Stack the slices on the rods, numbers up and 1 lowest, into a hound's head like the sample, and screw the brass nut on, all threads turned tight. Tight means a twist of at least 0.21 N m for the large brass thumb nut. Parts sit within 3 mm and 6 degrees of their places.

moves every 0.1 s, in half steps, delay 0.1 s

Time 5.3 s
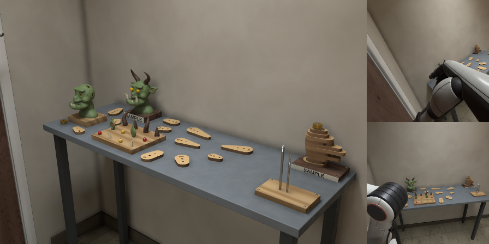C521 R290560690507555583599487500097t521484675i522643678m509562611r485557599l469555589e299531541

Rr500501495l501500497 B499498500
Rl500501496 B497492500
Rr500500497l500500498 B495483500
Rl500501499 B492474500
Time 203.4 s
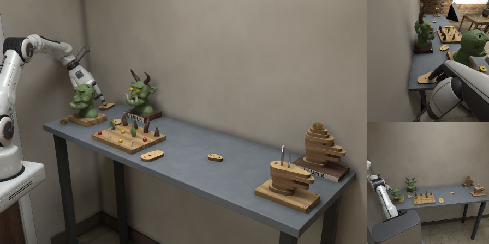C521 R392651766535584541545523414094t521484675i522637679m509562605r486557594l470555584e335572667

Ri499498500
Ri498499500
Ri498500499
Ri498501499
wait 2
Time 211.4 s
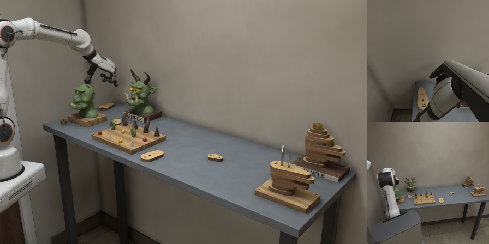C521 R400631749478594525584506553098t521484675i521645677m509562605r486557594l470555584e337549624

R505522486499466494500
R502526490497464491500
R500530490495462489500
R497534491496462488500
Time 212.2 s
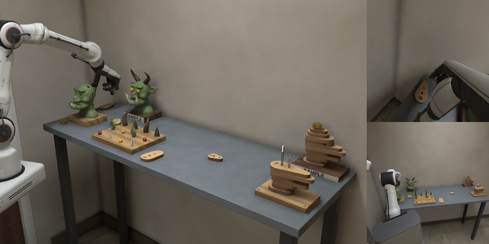C521 R400645745482598510551500586097t521484675i521645677m509562605r486557594l470555584e341551628

hold
hold
R499498497
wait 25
R506506512503500499500t500509502i500495501
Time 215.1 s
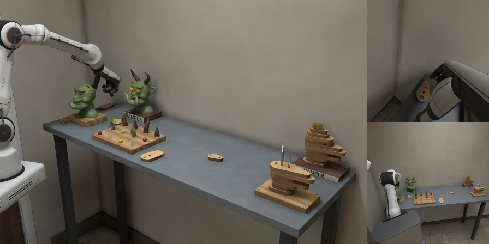C521 R400645745482598510551500586097t521484675i521645677m509562605r486557594l470555584e341551628

R515516525t500515502i500490501
R520530531501500498500t500514501i500491500
R520536531t501500500i500503499
R512534521t500503500i500498500m500500498r500501498l500500498
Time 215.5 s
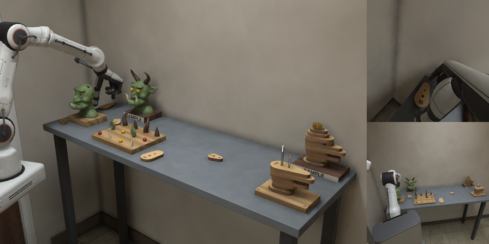C521 R404651751482598511551500586079t521498677i521635679m509562605r486557594l470555584e346554634

R506528509t500502499i500498499m500500501r500501500l500500501
R501518503t500502499i500498499m500500501l500500501
R500514500r500500501
R501508498t500505501i500495501m500500499r500500499l501500499
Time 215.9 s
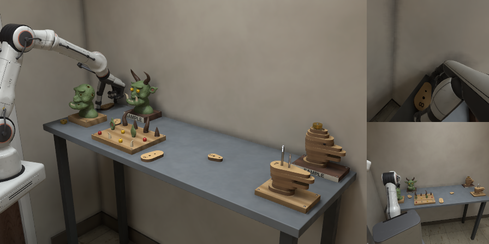C521 R405656753483598511551499586077t521500676i521634678m509562606r486558594l469555585e348555637

R501504498t500501500i500498500m500501500r500499500l501500500
Rm500501500
R498502499m500500501
Rt499501500
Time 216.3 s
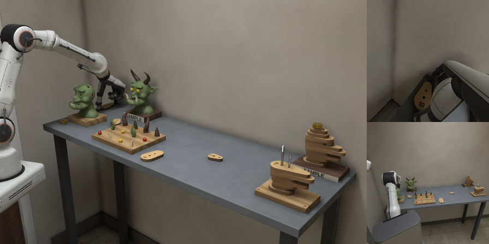C521 R405657753482598511551499586076t522500676i522632678m509562606r486557594l470555585e348556637

hold
Rt500505500i500497500
Rt500510500i500491500m500500499
R498498499t500514500i500488500
Rt500514500i500487500
Rt500502500i500499500
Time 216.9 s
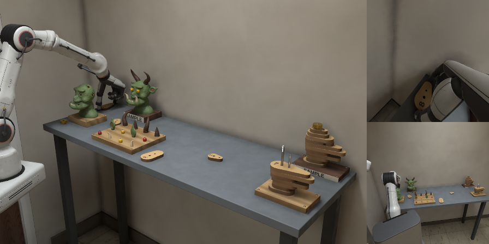C521 R405657753482598511551500586065t522507676i522624678m509562605r486557594l470555585e348556637

Rt500505501i500496501m500500499r500501498l500500499
Rt500507501i501494501m500499495r500500496l500500496
R499500497r500500496l501500496
Ri500493500m500500495r500500496l501501496
R499498497m500500495r500500496l501501496
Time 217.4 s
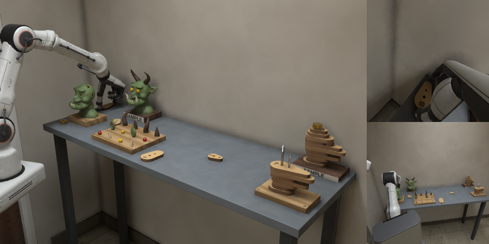C521 R405657753483598511551499586063t522508677i522623679m509561601r486557590l470556581e348556637

R498484499r500501496
R501468498m500500496r500501496l500501497
R502448497502500501500m500501496r500501496l500501497
R505436493502502504500
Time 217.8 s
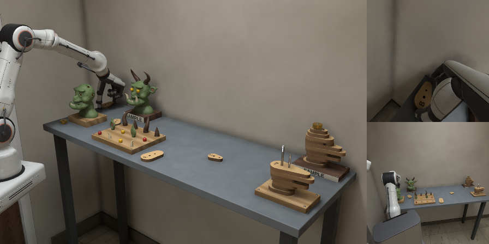C521 R405653753483598511551499586063t522508677i521623678m509562595r486557585l470557576e347555635

R508420488508508510500m500501497r499502498l500501498
R513402482512514518500
R519390472518518527500
R526380467525524534500
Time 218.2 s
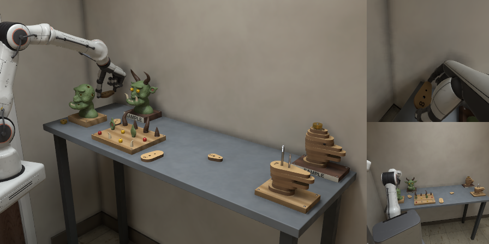C521 R407634751474595520558499582063t522508677i521623678m509563591r486559582l469558574e344552628

R532380457528526537500
R536386445529528535500
R544396433530530530500
R548406424528532527500
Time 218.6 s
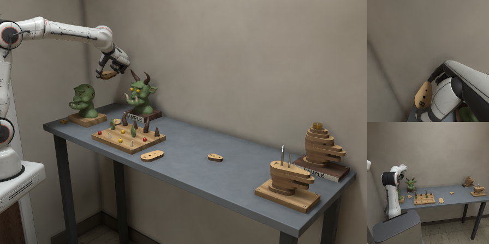C521 R413608742459579546573499568063t522508677i521623678m509563591r486559582l469559574e340549618

R554414416519534518500
R555424409512536508500
R559438404503538502500
R564448401500538500500
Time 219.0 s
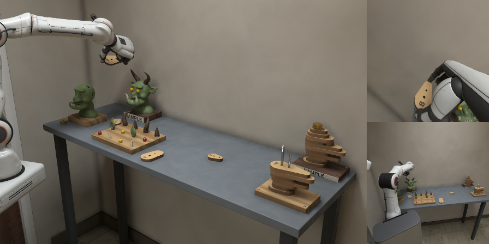C521 R426589724466566567589500546063t522508677i521623678m509563591r486559582l469559574e330547608

R565458399497538501500
R566466397497540501500
R567474396498540499500
R570480392497542498500
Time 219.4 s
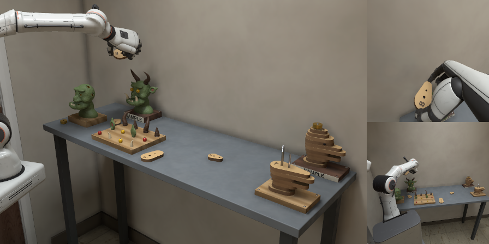C521 R439581705483566574598501521063t522508677i521623678m509563591r486559582l469559574e324547605

R570488395496540499500
R570492395496540499500
R572502396497540498500
R572508396496540499500
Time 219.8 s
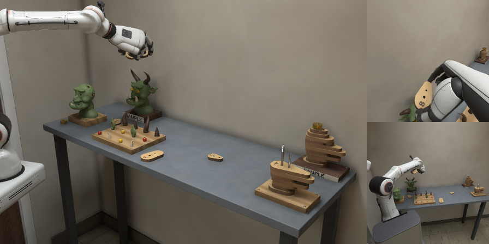C521 R455577682506566575600501491063t522508677i521623678m509563591r486559582l469559574e319547604

R572512399486538503500
R570516405477536506500
R569522411469534510500
R571530415463532515500
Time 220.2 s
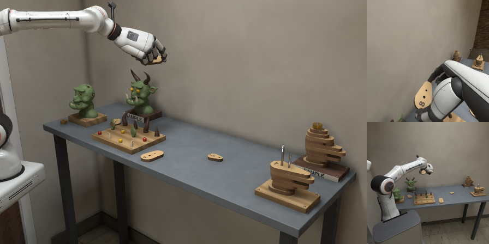C521 R473581657525574563592502461063t522508677i521623678m509563591r486559582l469559574e326546606

R571542418457530519500
R574554418455530523500
R568566426460526523500
R563576434465522522500
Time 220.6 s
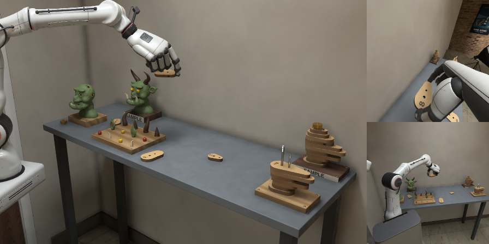C521 R488591637522592533581502442063t522508677i521623678m509563591r486559582l469559574e347549610

R546572451474516516500
R531560466483512510500
R518544478491506503500
R511534488494502501500
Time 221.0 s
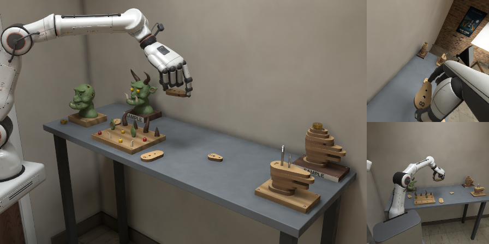C521 R497606626514598517574502433063t522508677i521623678m509563591r486559582l469559574e360554612

R505518493
hold
hold
hold
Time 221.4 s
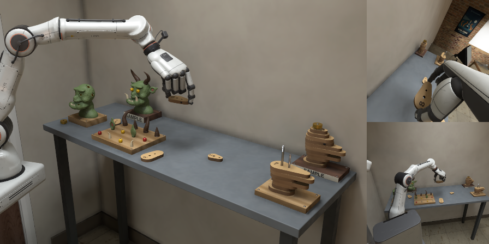C521 R498610624513598516574501433063t522508677i521623678m509563591r486559582l469559574e360554612

hold
hold
R496498502
hold
hold
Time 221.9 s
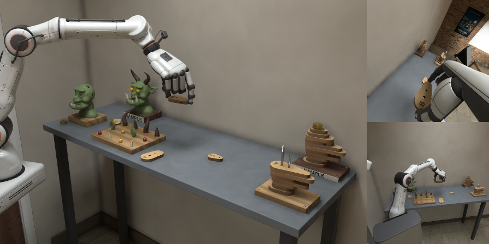C521 R498610625514598516574501433063t522508677i521623678m509563591r486559582l469559574e360554612

hold
B499499500
B495494500
B490488500
B484482500
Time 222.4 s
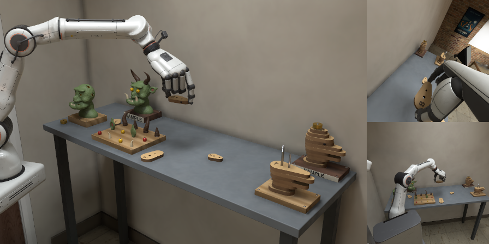C521 R499610623514598515574500432063t522508677i521623678m509563591r486559582l469559574e362554610

B479476500
B474470500
B469465500
B466461499
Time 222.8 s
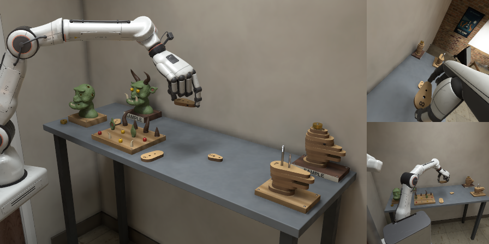C521 R507610610514598515574500432063t522508677i521623678m509563591r486559582l469559574e370554596

B462457499
B459454500
B457452500
B456449500
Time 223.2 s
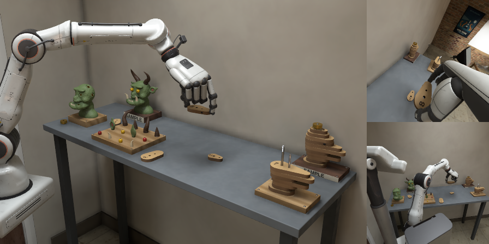C521 R520610588514598516574500432063t522508677i521623678m509563591r486559582l469559574e384554572

B454447499
B453447499
B453447500
B455448500
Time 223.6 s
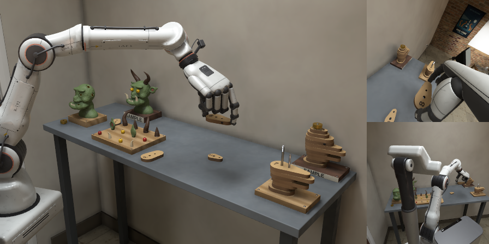C521 R535610561514598516574501432063t522508677i521623678m509563591r486559582l469559574e399554546

B457450500
B458453499
B460455499
R498498499 B464459500
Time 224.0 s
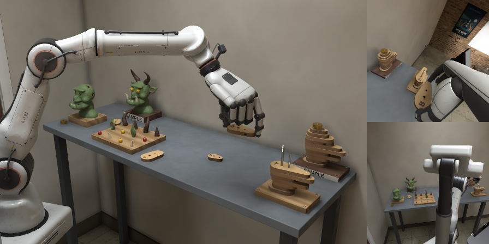C521 R550610535514598516574501432063t522508677i521623678m509563591r486559582l469559574e413554521

B468463500
B472468500
B477473500
B482479500
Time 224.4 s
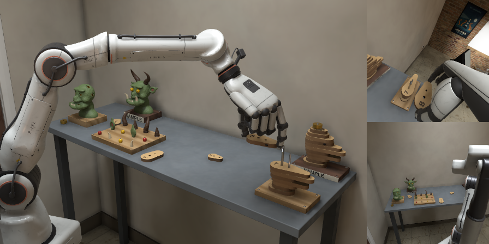C521 R560610518514598516574501432063t522508677i521623678m509563591r486559582l469559574e423554505

B486485500
B491491500
hold
hold
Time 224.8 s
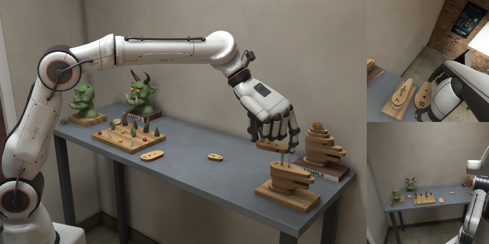C521 R564610511514598516574501432063t522508677i521623678m509563591r486559582l469559574e426554499

hold
Rt499507500i501494500r500501499
hold
hold
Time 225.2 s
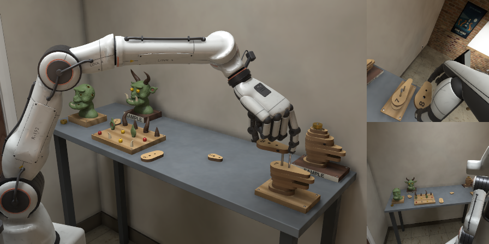C521 R564610511514598516574501432063t521508677i521623678m509563591r486559582l469559574e426554500

hold
R509498511
R523500526
R538504543
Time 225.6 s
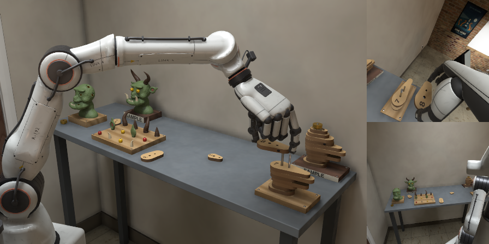C521 R566610513514598516574501432063t520508677i522623678m509563591r486560581l469559574e429556501

R547506552498500499500
R543506547
R532508534t502507500
R520508521
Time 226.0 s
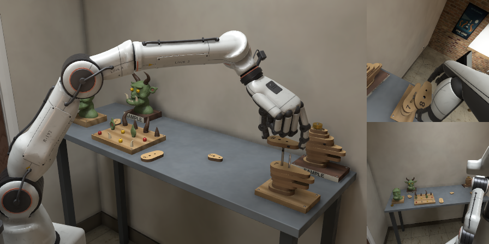C521 R574611522513598515573500432063t520508677i522623678m509563591r486560581l469559574e438561505

R511508512
R504506508
R502506504
R499506502
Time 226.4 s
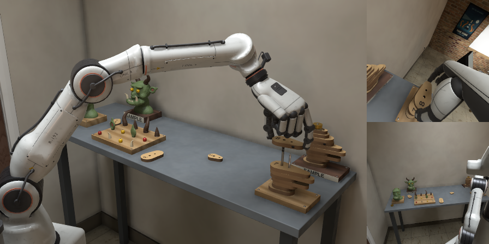C521 R578614525514598515573500432063t522508677i522623678m509563591r486560581l469559574e442565507

R498504499
R497502498
R497502498
hold
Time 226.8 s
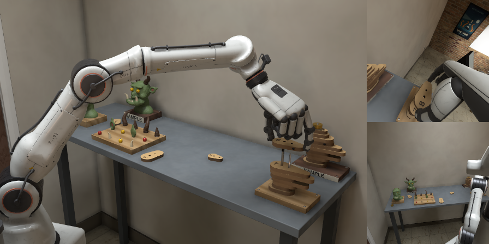C521 R578615525514598515574500432063t522508677i522623678m509563591r486560581l469559574e442564507

hold
R500502500
R501502498
hold
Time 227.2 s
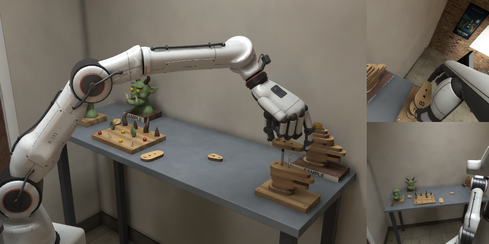C521 R578615525514598515573500432063t522508677i522623678m509563591r486560581l469559574e442564507

hold
hold
R497500501
R494500501
R493500503
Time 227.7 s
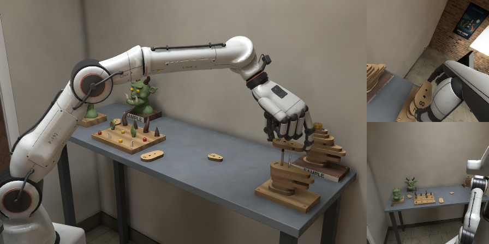C521 R578615525514598515573500432063t522508677i522623678m509563591r486560581l469559574e442564507

R493500503
hold
hold
hold
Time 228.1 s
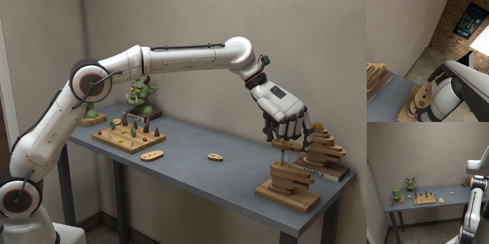C521 R578616526514598515573500432063t522508677i522623678m509563591r486560581l469559574e442564507

hold
R498504499
R498512499
R498518499500498500500
R497520501
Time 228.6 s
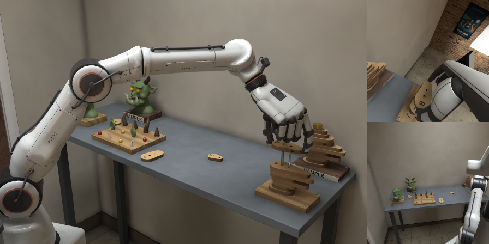C521 R578618526514598515574500432063t522508677i522623678m509563591r486560581l469559574e442564507

R497524501
R497528501
R498534499
R498536499
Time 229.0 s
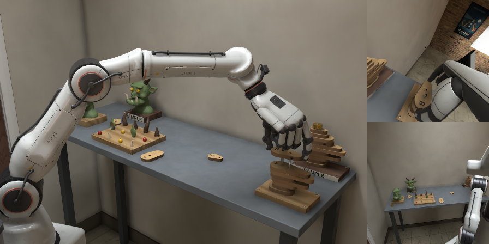C521 R578625526514598515574500433063t522508677i522623678m509563591r486560581l469559574e441564507

R497530501
R497520501
R497514501
R498508499
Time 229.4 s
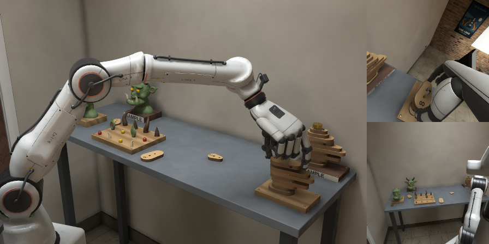C521 R578630526514598515574500433063t522508677i522623678m509563591r486560581l469559574e441564507

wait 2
R497498501
hold
Rt499505500i500495500
Rt500502500i500498500
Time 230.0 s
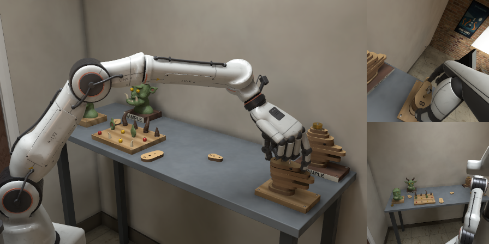C521 R578631526514598515574500433063t522508677i521624678m509563591r486560581l469559574e441564507

R498496499t500499500i500501500
Rt500499500i500501500
R495496497t500498500i500502500
R488490489t500497500i500502500
R480482479t500494500i500505500m500500502r500499502l500499502
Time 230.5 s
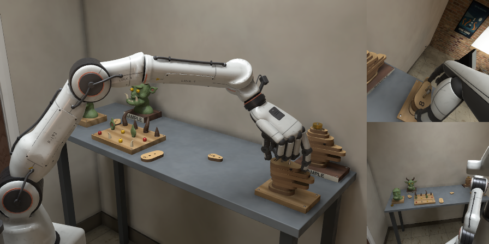C521 R577631525514598515574500433067t522506677i521626678m509563591r486560581l469559574e440563506

R468476468i500506500m500499508l501497504
R460474460503500499500m500499510r500496505l501497505
R445464457509496494500m500500508r500496505l501497504
R431458462516490487500m500500506r500497505l501500502
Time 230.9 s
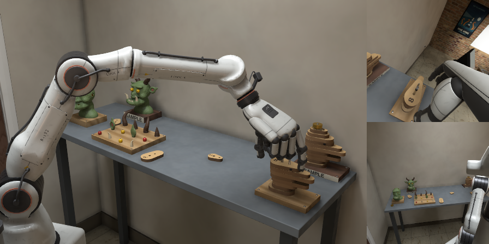C521 R569625517516597518575500434074t521501677i521632678m509562601r486556587l470555579e430556501

R422470490525486478500r500500503l501500502
R424494518531484476500r500500503l501500503
R439510528532484478500m500500501r500501502
R451512525530486482500r500501502l500500502
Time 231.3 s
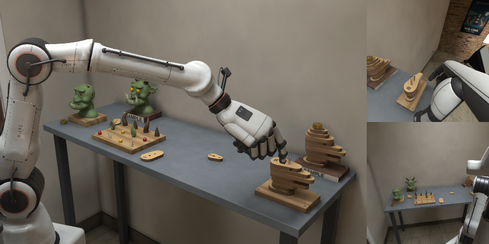C521 R554622520529587540582499443075t521501676i521632678m509562605r486555591l470555582e406548495

R465510519525488485500r500501502l500501502
R471508517520490489500r500501502
R478508514517492493500
R482506512515494493500l500500501
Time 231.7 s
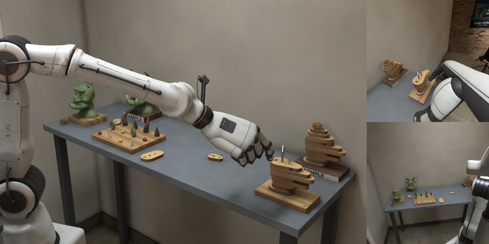C521 R548623524533576555586500449075t521501676i521632678m509562605r486557593l470555584e398547493

R483506510513494495500
R482504512511494495500
R482504512511492495500
R483504510511492495500
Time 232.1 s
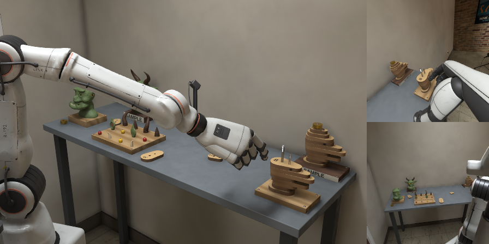C521 R544624527533570563589500454075t521501676i521632678m509562605r486557594l469555585e396547493

R482506512512492496500
R480506515512492496500
R470508523513486495500
R458510532515480493500
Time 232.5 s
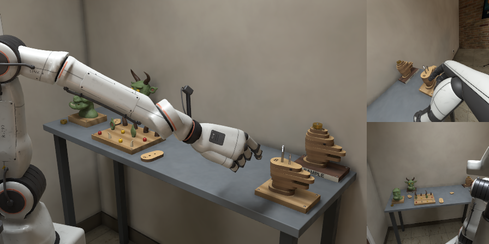C521 R541625530531564570591501459075t522501676i521632678m509562605r486557594l469555585e395547493

R440512548511470495500
R419516568506458499500
R408520580503450499500
R406522583502446501500
